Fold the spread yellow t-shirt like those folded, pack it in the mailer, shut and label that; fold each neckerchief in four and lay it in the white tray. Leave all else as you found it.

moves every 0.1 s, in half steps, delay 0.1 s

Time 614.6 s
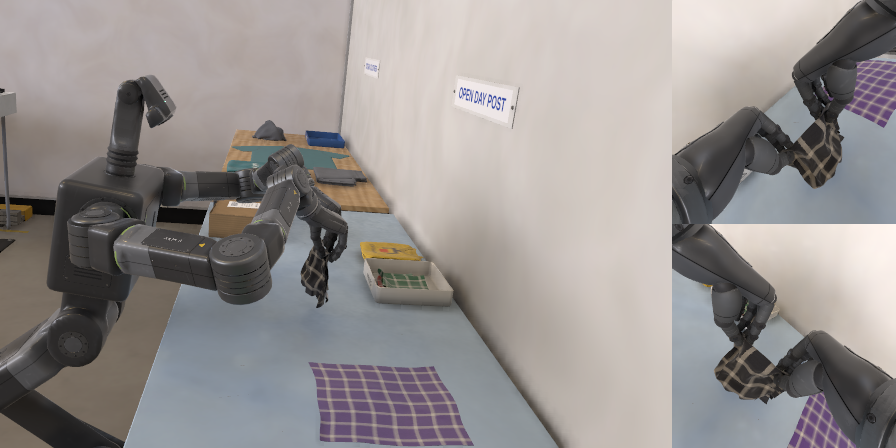C516 R501621589504598521591488541000t516537625i521552626m504550625r488547622l472548609e464599494 L499621611508598481403513522000t515464624i521449626m504449625r488453621l472451609e442609692

B502517500
B503530500
R499498510498500498500 B504542500
B505552500
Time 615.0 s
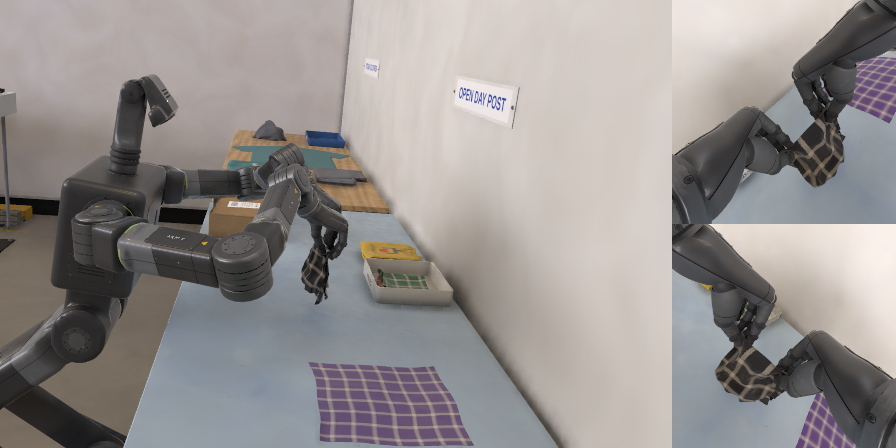C516 R502621597504598521591487540000t516537625i521552626m504550625r488547622l472548609e464599500 L499621618508598481403512522000t515464624i521449626m504449625r488453621l472451609e442610698

B506559500
B506564500
B506565500
B506564500
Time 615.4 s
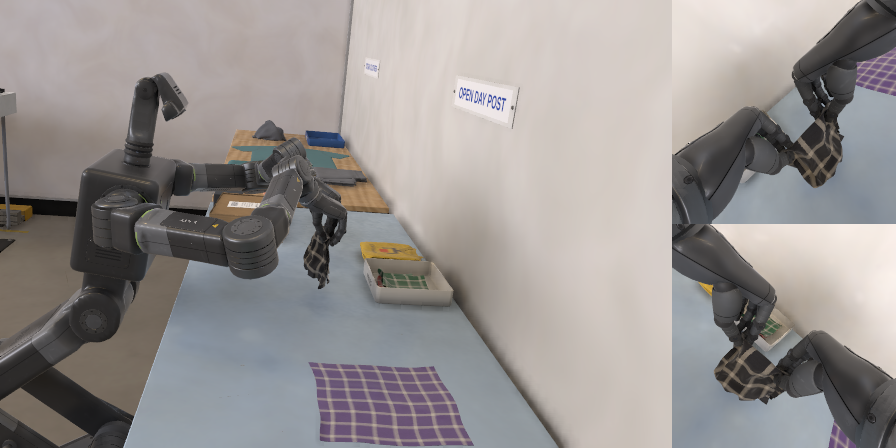C516 R502621622505598521590487541000t516537625i521552626m504550625r488547622l472548609e464599524 L499621644508598480403513522000t515464624i521449626m504449625r488453621l472451609e442610722

B506561500
B506554500
B505547500
B504536500
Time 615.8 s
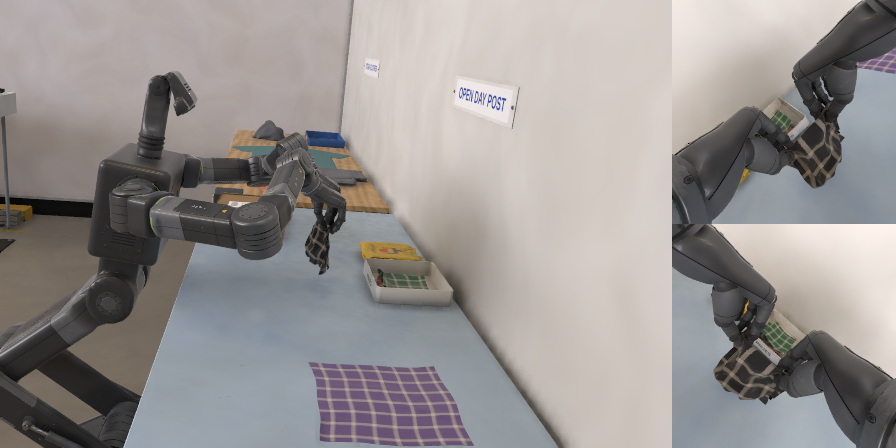C516 R501621647505598520590487541000t516537625i521552626m504550625r488547622l472548609e464599549 L499621669508598480403513522000t515464624i521449626m504449625r488453621l472451609e442609747

B502524500
B501512500
hold
hold
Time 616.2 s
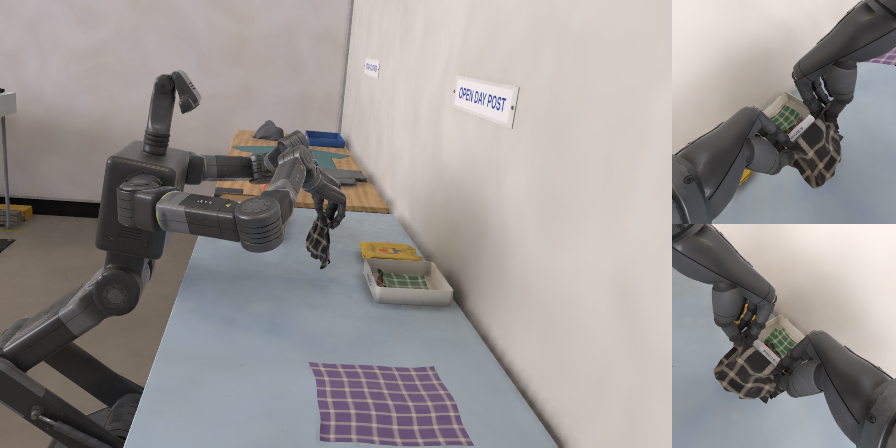C516 R501621656505598520590487541000t516537625i521552626m504550625r488547622l472548609e463599560 L499621678508598480403513522000t515464624i521449626m504449625r488453621l472451609e442609758

hold
hold
hold
hold
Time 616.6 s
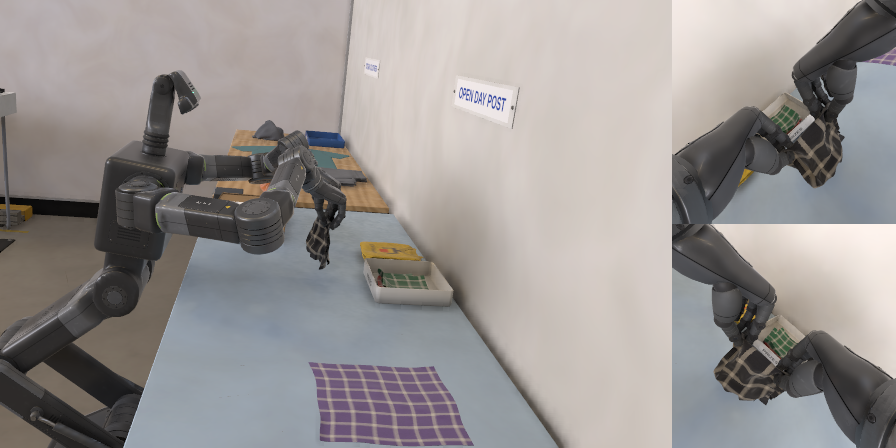C516 R502621655505598521590487541000t516537625i521552626m504550625r488547622l472548609e464599560 L499621677508598481403513522000t515464624i521449626m504449625r488453621l472451609e442609758

hold
hold
hold
R498498500
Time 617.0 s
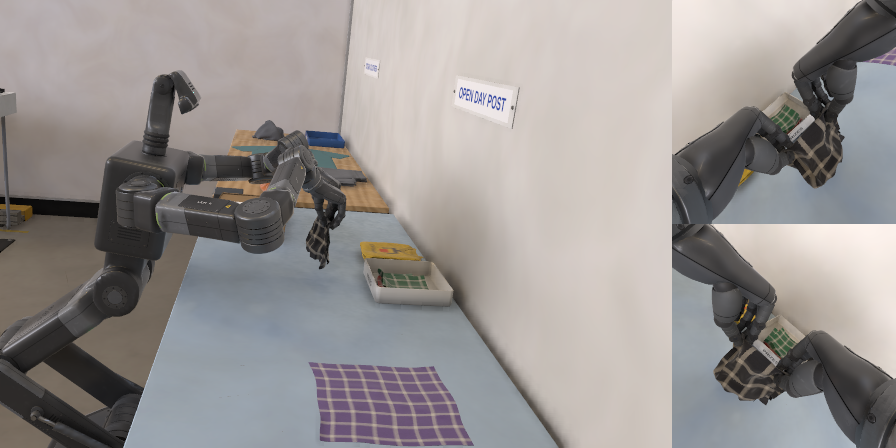C516 R502621655505598521590487541000t516537625i521552626m504550625r488547622l472548609e464599560 L499621677508598481403513522000t515464624i521449626m504449625r488453621l472451609e442609758

hold
hold
hold
R512498501500500498500 L512498501500500496500
R528498502500500494500 L528498502500500494500
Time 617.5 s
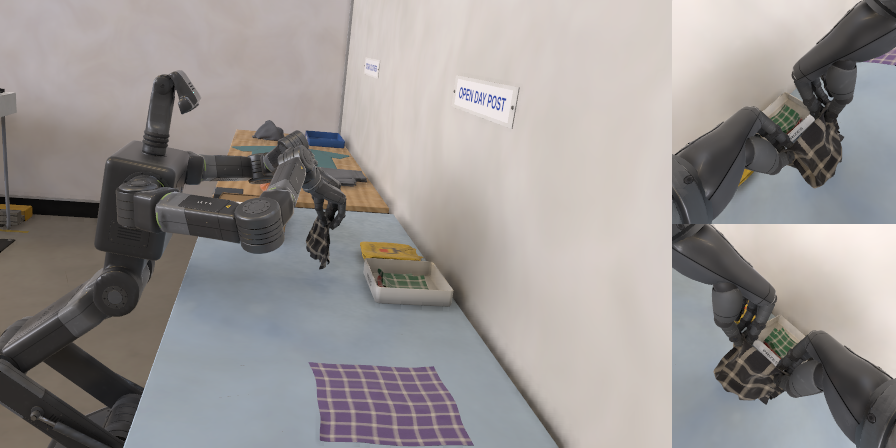C516 R502621655505598521590487541000t516537625i521552626m504550625r488547622l472548609e464599560 L499621677508598481403513522000t515464624i521449626m504449625r488453621l472451609e442609758

R546498504501500490500 L546498506501500490500m500504498
R558498505501500488500 L558498507501500488500
R562498505501500486500 L562498507501500486500
R564498507501500486500 L564498507501500486500
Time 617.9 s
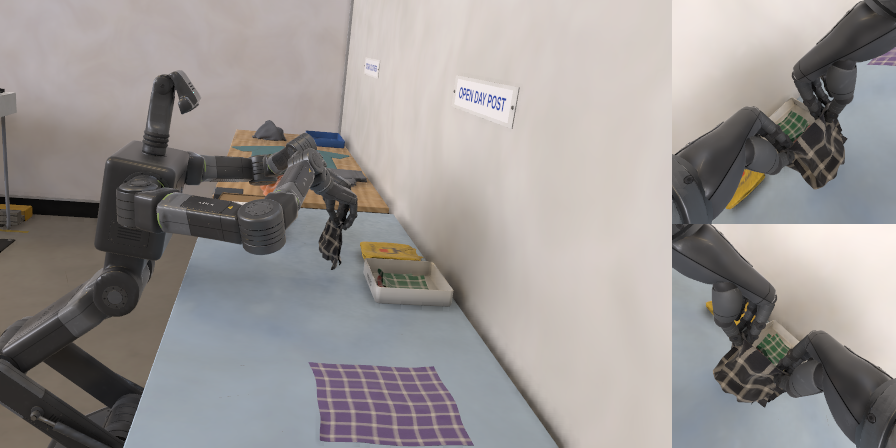C516 R512621657511597521589481541000t516537625i521552626m504550625r488547622l472548609e465600562 L510621678515597481404519523000t515464624i521449626m504450625r488453621l472451609e443610756

R562498507501500486500 L562498507501500486500
R564498505501500486500e507504517 L564498507501500486500
R562498505501500486500e507502517 L562498507501500486500
R564496505501500486500 L564498507501500486500
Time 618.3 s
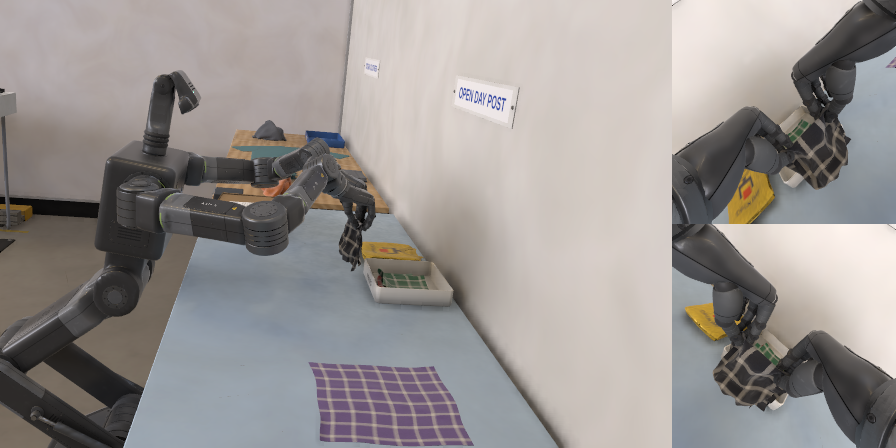C516 R525621658520596522587473541000t516537625i521552626m504550625r488547622l472548609e466602565 L523621680523596482407527523000t515464624i521449626m504450625r488453621l472451609e445612753

R564498505501500486500 L564498505501500486500
R564498505501500486500 L564498505501498484500e512500481
R562498503503500484500 L562498505501498484500
R562500503503500484500 L562498505501500484500
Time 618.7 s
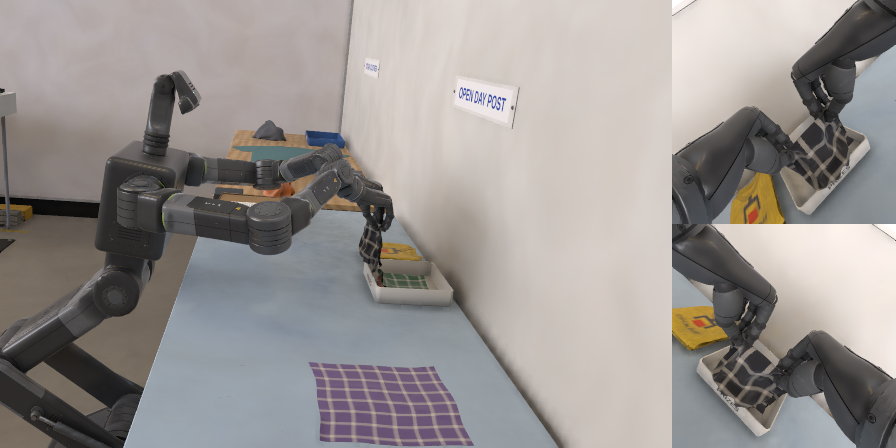C516 R538621660528593523584465540000t516537625i521552626m504550625r488547622l472548609e468603570 L536621682532593483409536523000t515464624i521449626m504449625r488453621l472451609e447613750

R564504503501500484500 L562502505501500486500
R564504505501500484500 L564504505501500484500
R564506505501502484500 L564506505499500484500
R562508503501502486500e509506537 L564508505499500484500
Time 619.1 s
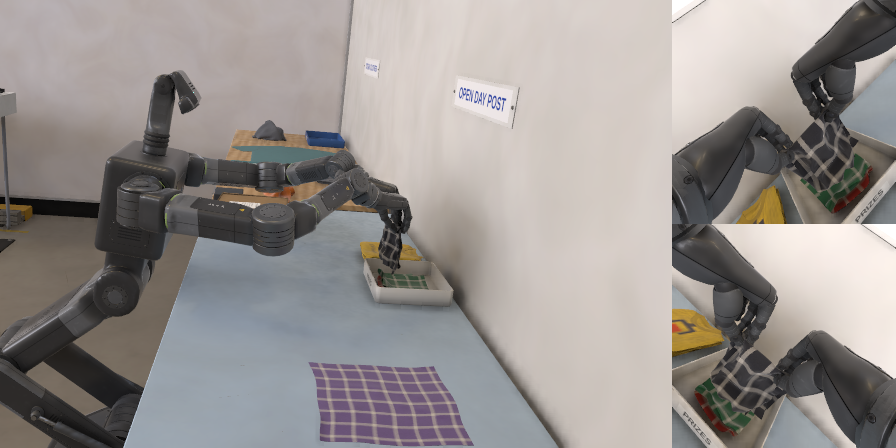C516 R552622661537590524580456540000t516537625i521552626m504550625r488547622l472548609e469605575 L550622683541590485413544524000t515464624i521449626m504449625r488453621l472451609e450613745

R562510503501500486500e509506539 L562510505501500486500
R562512503501500484500e507508541 L562512505501500484500
R562516505503500484500 L560514505501500484500
R560516505501500484500 L558518505501498484500
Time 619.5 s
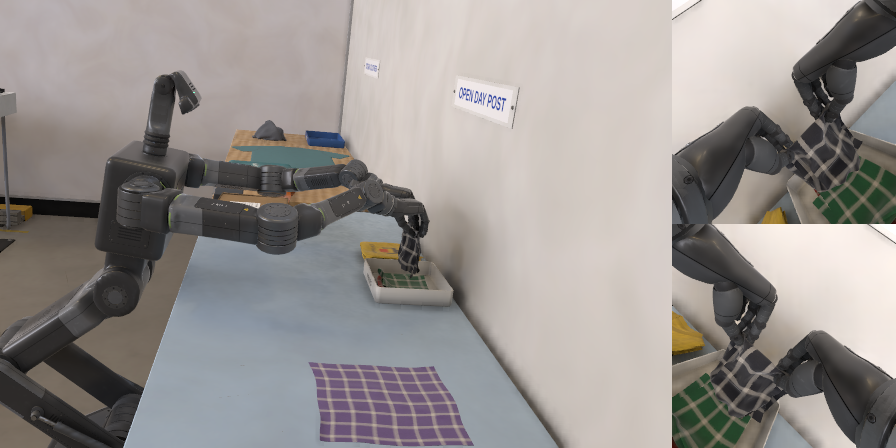C516 R565625662546585524576448539000t516537625i521552626m504550625r488547622l472548609e471607583 L563625684550585485418552524000t515464624i521449626m504449625r488453621l472451609e453615738

R558520505501500484500 L558522505501498484500
R554524504501500484500 L556524505501500484500
R544524504503500488500 L544522504501500488500
R530516500501502490500 L528514502501500490500
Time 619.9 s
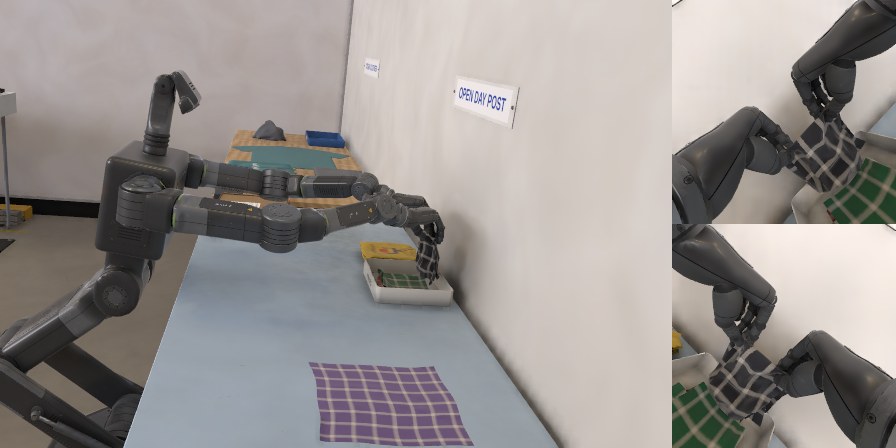C516 R577629664554580526570441539000t516537625i521552626m504550625r488547622l472548609e471609593 L575629685558580486423559525000t515464624i521449626m504449625r488453621l472451609e456616729

R512506499 L512506501
R500500500
hold
hold
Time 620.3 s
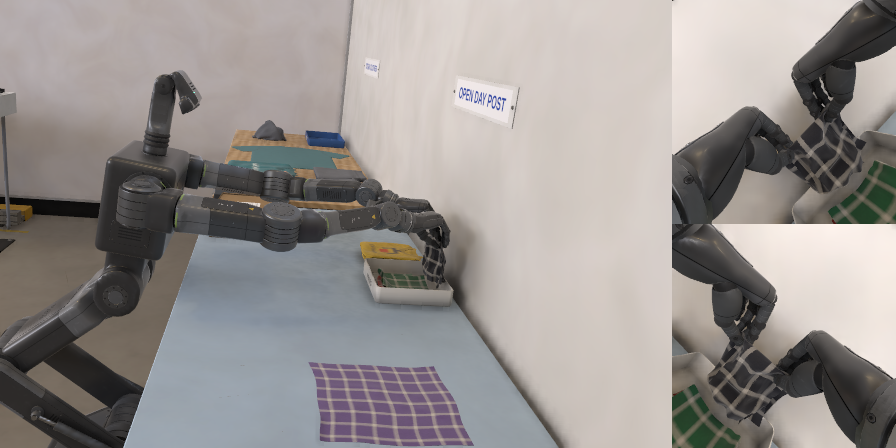C516 R581631664556579525569438538000t516537625i521552626m504550625r488547622l472548609e471610599 L578631686560578486425562525000t515463624i521449626m504449625r488453621l472451609e458616724

hold
hold
hold
R492496499 L494496500
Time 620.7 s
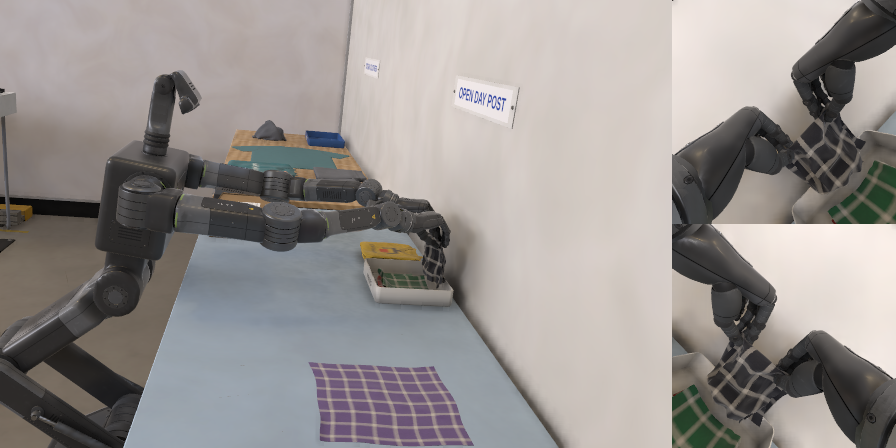C516 R581631664557578525569438538000t516537625i521552626m504550625r488547622l472548609e471610599 L579631686560578486425562525000t515463624i521449626m504449625r488453621l472451609e458616724

hold
R492498497 L494496500
hold
hold
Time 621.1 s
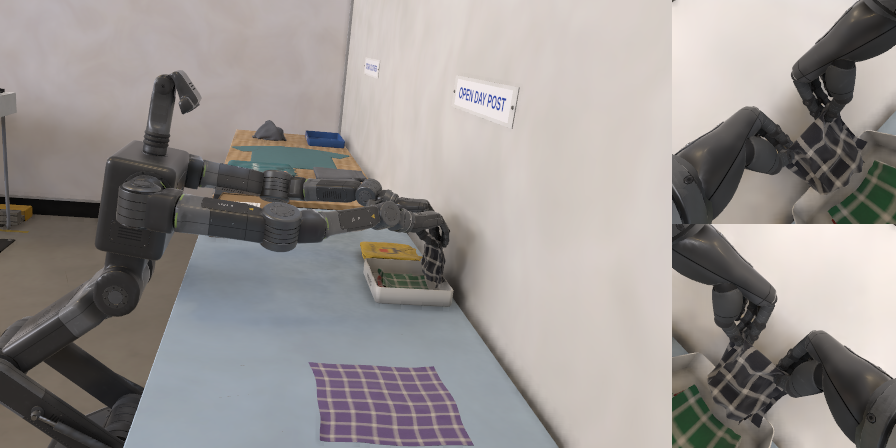C516 R580631664557578525569438538000t516537625i521552626m504550625r488547622l472548609e471611599 L578631686560578486425562525000t515463624i521449626m504449625r488453621l472451609e458616725

hold
hold
hold
hold
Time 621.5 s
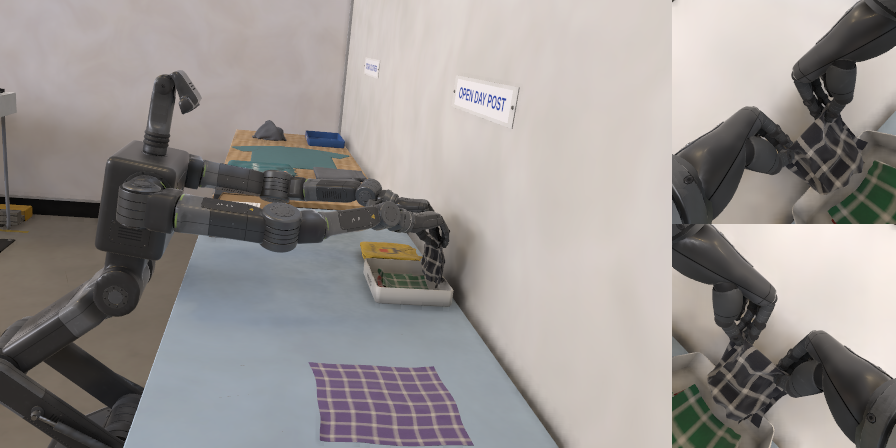C516 R580631664557578525569438538000t516537625i521552626m504550625r488547622l472548609e471611598 L578631686560578486425562525000t515463624i521449626m504449625r488453621l472451609e458616725

R494506500 L494506500
R492518501500500502500 L492518501500500502500
R488530501 L490530503
R486534501500500504500 L486532503500500504500
R480534500499500508500 L480534500499500508500
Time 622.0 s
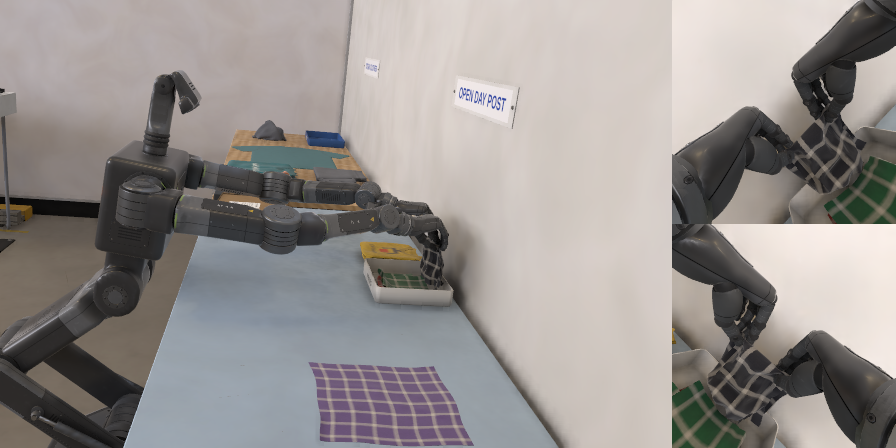C516 R580635664556579525569439538000t516537625i521552626m504550625r488547622l472548609e471612598 L578634686560579486425561525000t515463624i521449626m504449625r488453621l472451609e457618725

R474530502499500512500 L474530500499500512500
R468528499499500512500 L468530499499500514500e492510521
R464528499499498514500 L466528499499500514500e492508523
R464528497499498516500 L466526499499500514500
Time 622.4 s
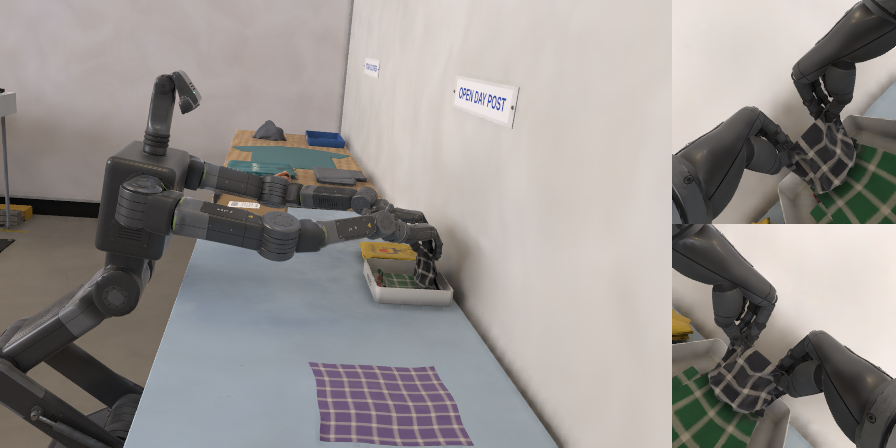C516 R576642664550583525573444539000t516537625i521552626m504550625r488547622l472548609e471616595 L573642686554583485421556524000t515464624i521449626m504449625r488453621l472451609e456621729

R466526497499500518500e499498486 L466524497499500516500
R466526497499500518500 L466526497498500520500
R466524497498500520500 L466526497498500520500
R466526495498500520500 L468526497498500520500
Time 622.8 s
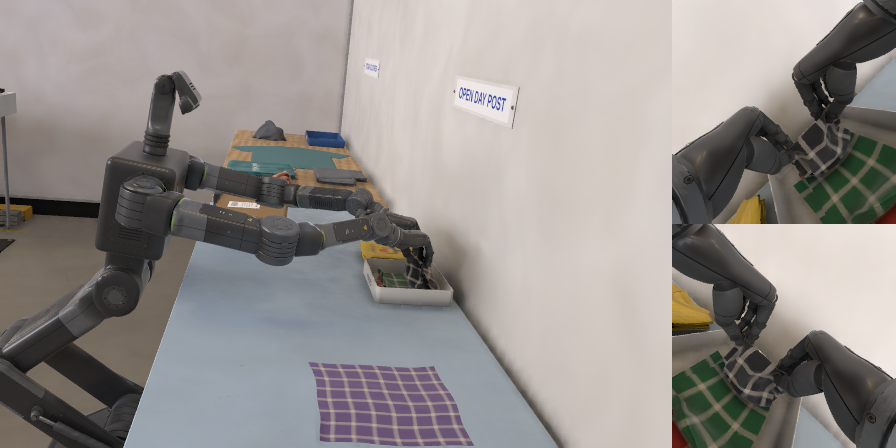C516 R569648664540588524579453540000t516537625i521552626m504550625r488547622l472548609e471617591 L567647686545588484415547523000t515464624i521449626m504449625r488453621l472451609e454623733

R468526495498500520500 L468526497498500520500
R468524497498500520500 L468524497498500520500
R466524497498500520500 L466524497498500520500
R466524497498500520500 L466524497498500520500
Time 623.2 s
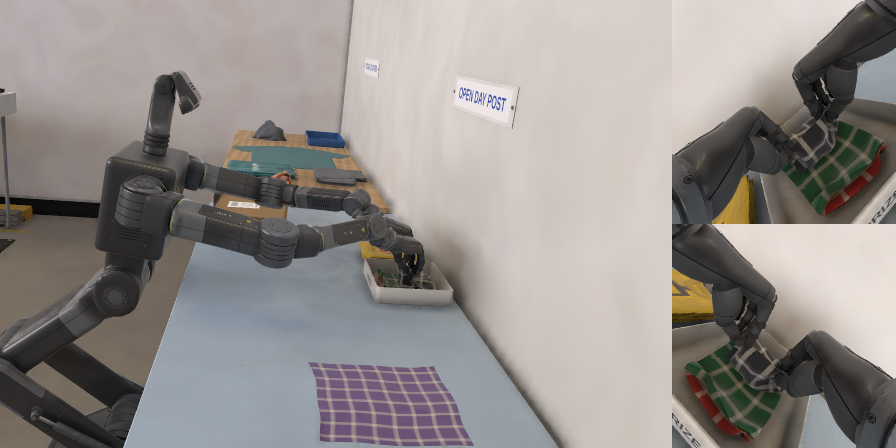C516 R563654663528593523585465540000t516537625i521552626m504550625r488547622l472548609e470617589 L560653685532593483409535522000t515464624i521449626m504449625r488453621l472451609e453624735

R468524495498500520500 L468524497498500520500
R474516496499500516500 L474518498499502516500
R480512498499500512500 L480512498499502512500
hold
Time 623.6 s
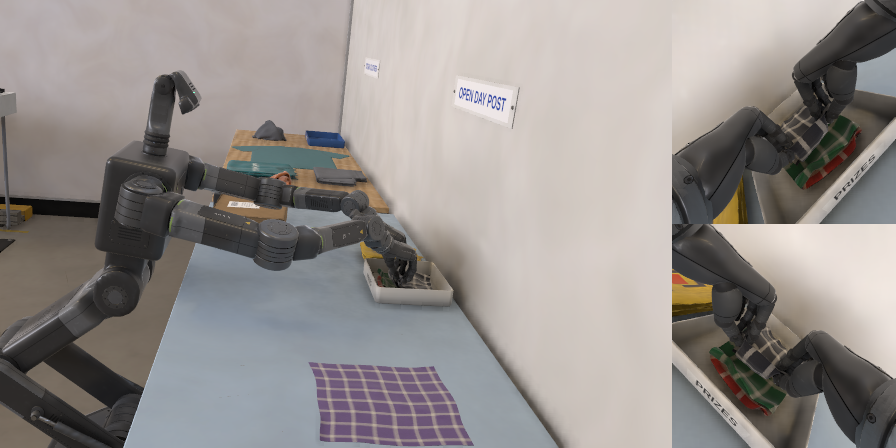C516 R556659663516596522588477540000t516537625i521552626m504550625r488547622l472548609e470618587 L554659684520596482405524522000t515464624i521449626m504449625r488453621l472451609e452625736

R494500500
L498498500
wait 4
R500498498 L500496500
hold
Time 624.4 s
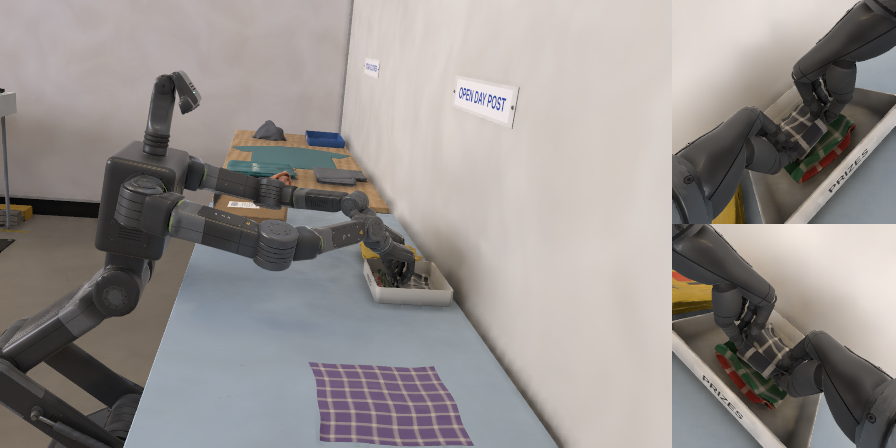C516 R555660663513597521589479540000t516537625i521552626m504550625r488547622l472548609e470618587 L553660684517597481405521523000t515464624i521449626m504449625r488453621l472451609e452625736

hold
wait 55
Rt501517494l500501500 Lt501484494i498512495m500503498r500499500
Rt500510496i500495498m500501499r499505500l499505501 Lt501490497i499505498m500499499r499495501l499495500
Rt500500499i500505500m500508500r500510500l500510501 Lt500500499i500495500m500492500r500492500l499491500
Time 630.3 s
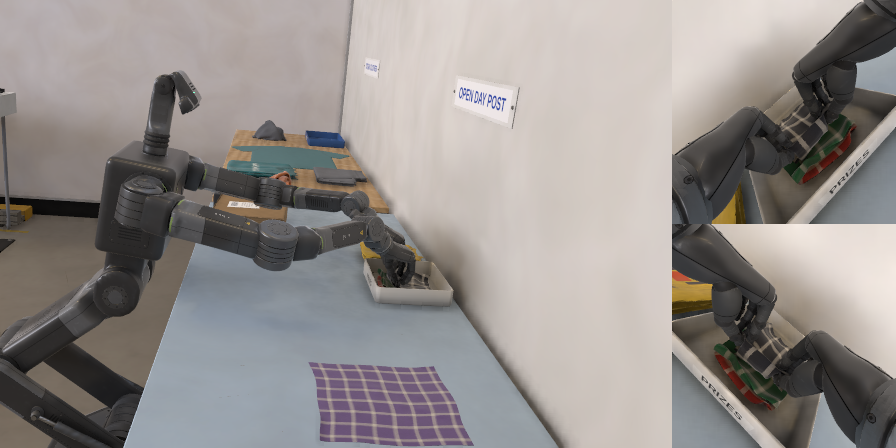C516 R555660663513597521589479540000t516537625i521552626m504550625r488547622l472549609e470619588 L553660684517597481405521523000t515463624i521449626m504449625r488453621l472451609e452625735

Rt499494499i500512500m500511500r500513500l500515501 Lt500505500i501489499m500489500r500489500l500485501
Rt499492500i500513500m500510500r500511500l501511500 Lt500507500i500489499m500490500l501490500
Ri500507499m500505500 Lm500495501r500492500l501494500
Rt500498500i500501499 Lt500502500i500498500
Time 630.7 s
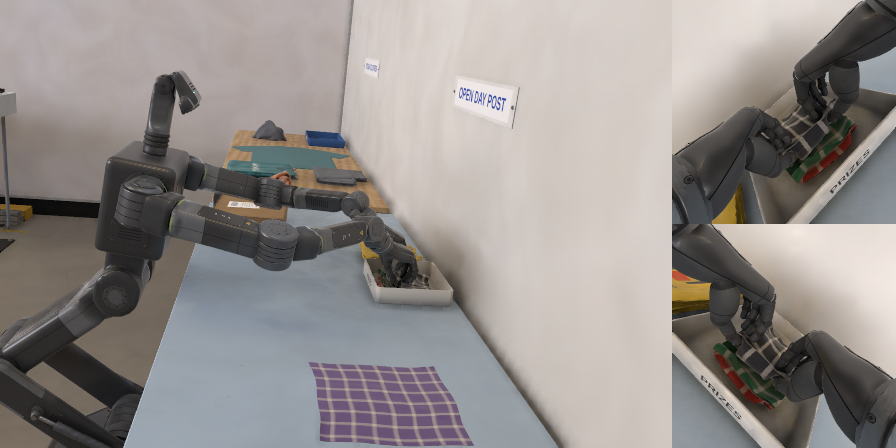C516 R556660662513597521589479540016t515532624i521564626m504562625r487561621l472564610e470619588 L553660685517597481405521523015t515468624i521438625m504438625r488441622l472437610e452625735

Ri500498500
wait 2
Rt500500501
hold
R496498500500500502500 L496498500500500502500
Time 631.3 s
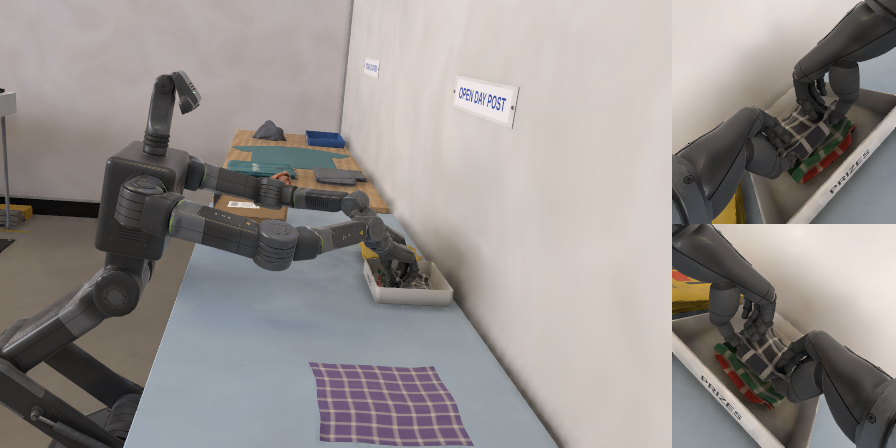C516 R555660662513597521589479540017t515531624i521562626m504563625r487563621l472565610e470619588 L553659684517597481405521523017t515469624i521438625m504437626r488437622l472436610e452625735

R492498499499500508500 L492498499501498510500
R486496499499500516500 L486496499501500516500
R480494498498500524500 L480494496498500522500
R476494498498500526500 L474494498498500526500
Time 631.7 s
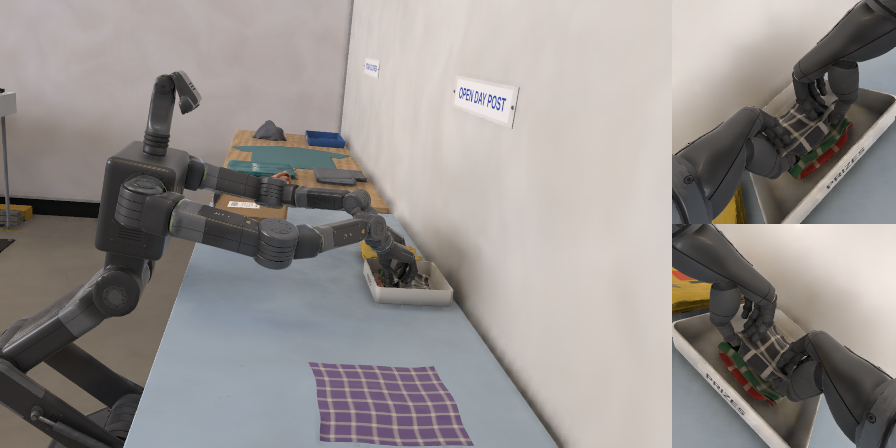C516 R554660662506598521590486541016t515531625i521562626m504563625r487563621l472565610e470618589 L552660684510598481404514523017t515469624i521438625m504437626r488437622l472436610e453623734

R472490500498500522500 L472490496498500524500
R472486498499500518500 L474486498499500518500
R476480496499500512500 L478480498499500512500
R480476496e502484494 L480476498
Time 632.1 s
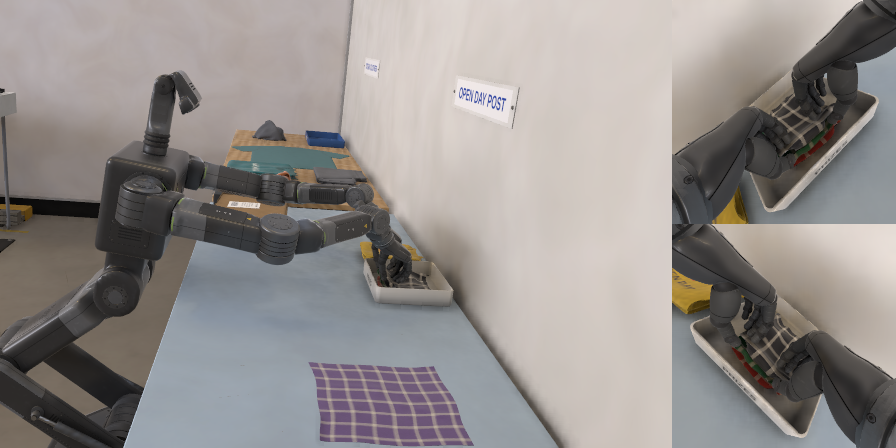C516 R548658662491598519591500541016t515531625i521562626m504563625r487563621l472565610e471616591 L546658684495598479402500522017t515469624i521438625m504437626r488437622l472436610e454621733

R484474497500500500500e501484488 L484474499500500500500
R486472499500500496500 L486474499500500496500
R490472499500500494500 L490472499500500494500
R492470499500500494500 L492470499500500494500
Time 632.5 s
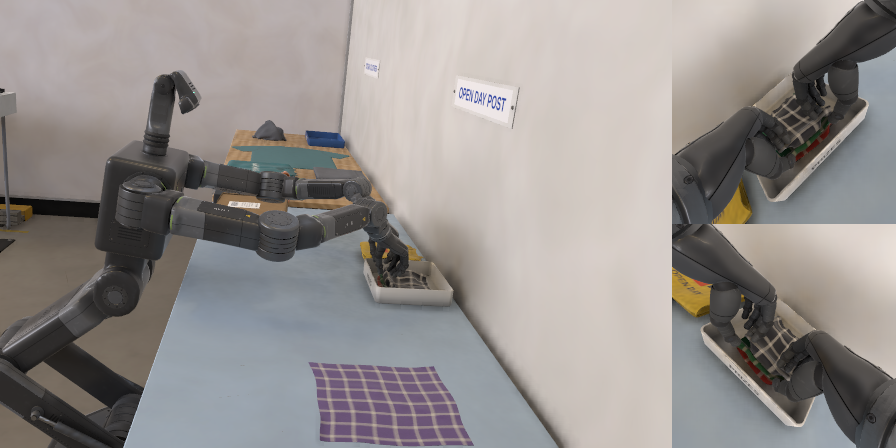C516 R546653662492598519591500541016t515531625i521562626m504563625r487563621l472565610e471613588 L544653683496598479403500522017t515469624i521438625m504437626r488437622l472436610e454619735

R494474500 L494474500
R494478498500498498500 L492480501500500498500
R489480489498498498500 L485480507502502498500e497488514
R480478480498496498500 L475476514504504498500
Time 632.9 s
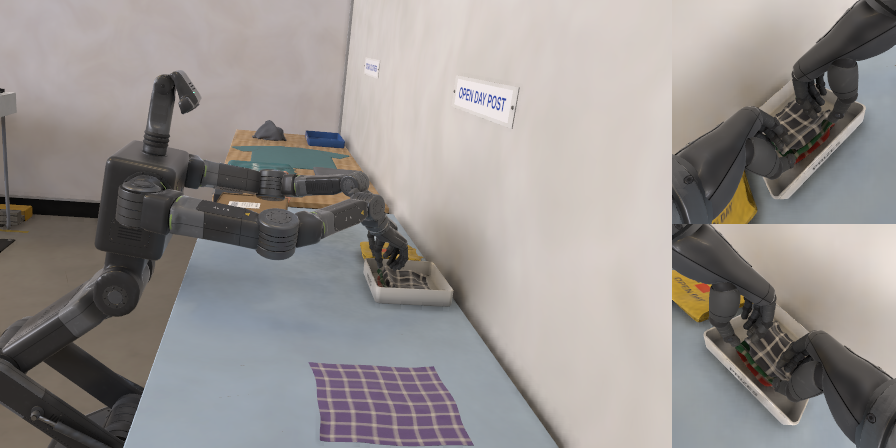C516 R545649661494598519591497541016t515531625i521562626m504563625r487563621l472565610e471611586 L543649684498598480403503522017t515469624i521438625m504437626r488437622l472436610e453618737

R470470471496494498500 L462468523506506499500
R465464465494492500500 L454464526506508500500
R461460463492492499500 L449460530506508500500
R461462463492492499500 L449462530508508501500
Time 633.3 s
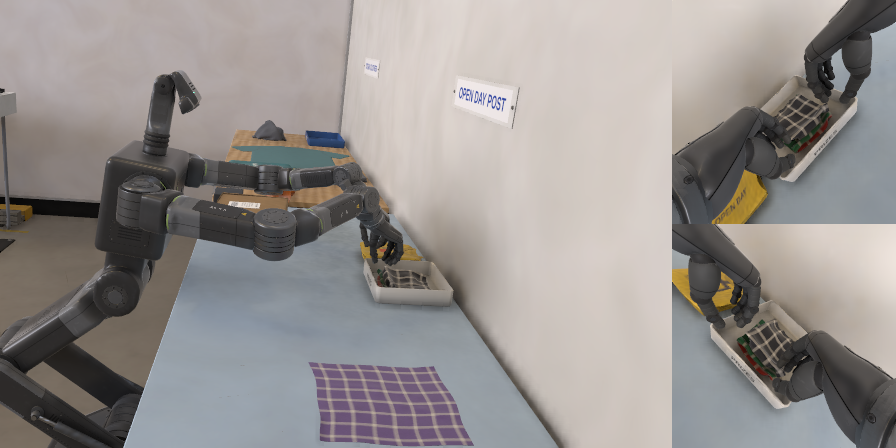C516 R540643655495599516589498545016t515531625i521562626m504563625r487563621l472565610e470609578 L535643688498599484404502526017t515469624i521438625m504437626r488437622l472436610e450616744

R461462463492492499500 L449462530508508501500
R465464465494492500500 L454464526508508501500
R470470471494494500500e490480471 L462472521506506500500
R480480480496496500500 L475480514504506500500
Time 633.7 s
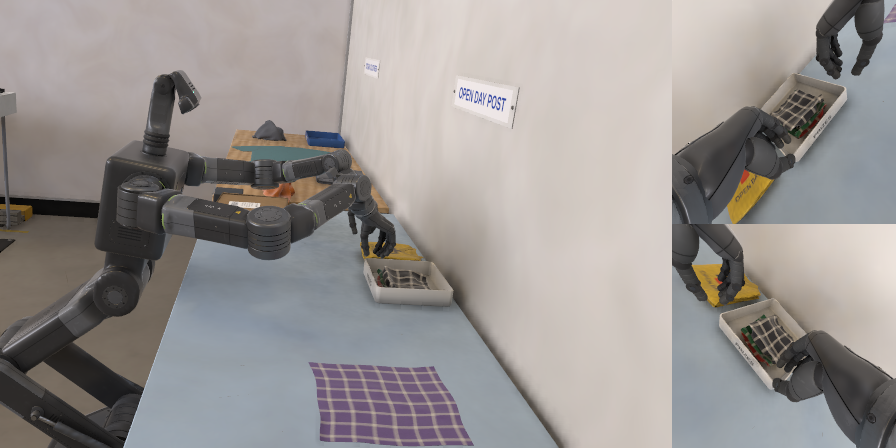C516 R533636648495599511587499550016t515531625i521562626m504563625r487563621l472565610e468606569 L526636694497599489405501531017t515469624i521438625m504437626r488437622l472436610e445613752

R489490491 L487488507
L496494504
R498498500 L498498500
hold
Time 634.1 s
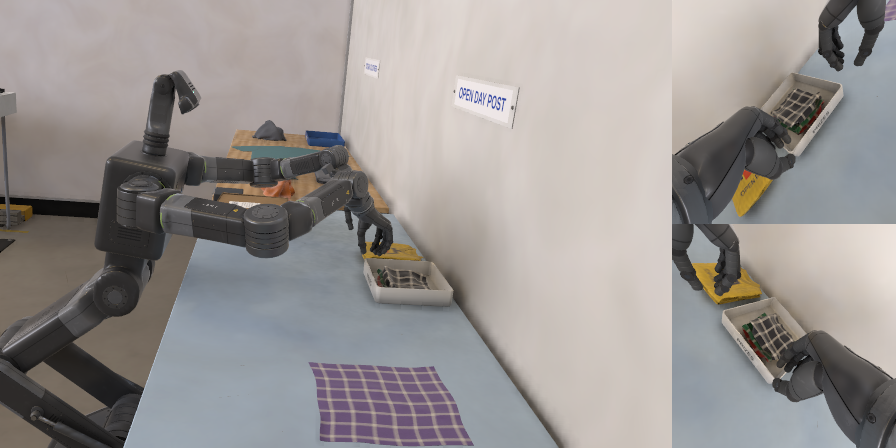C516 R531635646495599509586499551016t515531625i521562626m504563625r487563621l472565610e467604567 L524635696497599490406500533017t515469624i521438625m504437626r488437622l472436610e444612755

hold
B500497500
B499491500
B498481501
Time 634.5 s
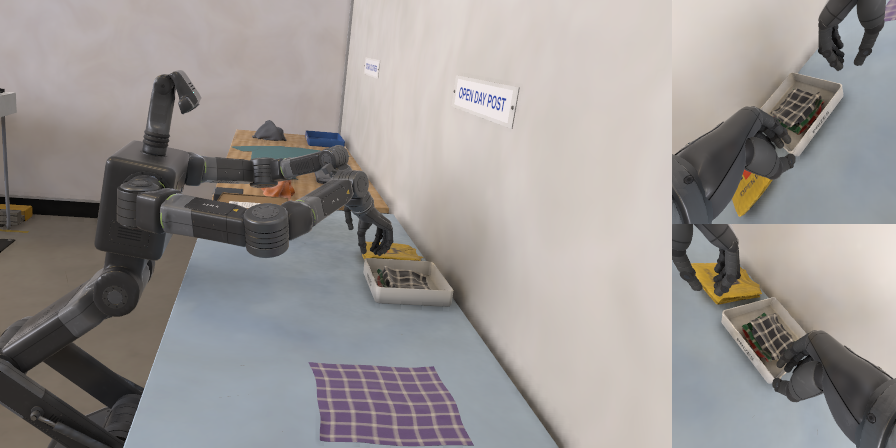C516 R531635646495599509586500551016t515531625i521562626m504563625r487563621l472565610e467604566 L524635695497599490406500533017t515469624i521438625m504437626r488437622l472436610e444612754

B497472501
B496463501
B495456500
B494449500
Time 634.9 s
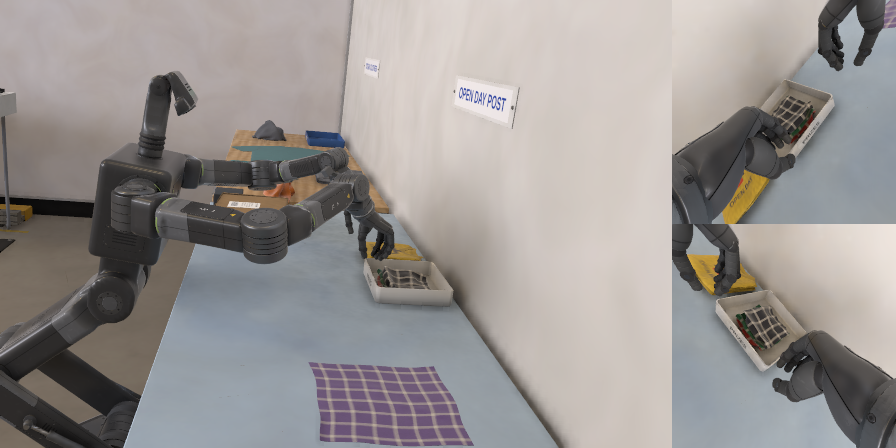C516 R531635634495599509586500551016t515531625i521562626m504563625r487563621l472565610e467604556 L523635683497599490406500533017t515469624i521438625m504437626r488437622l472436610e444612744

B494443501
B493437501
B493433501
B492430501
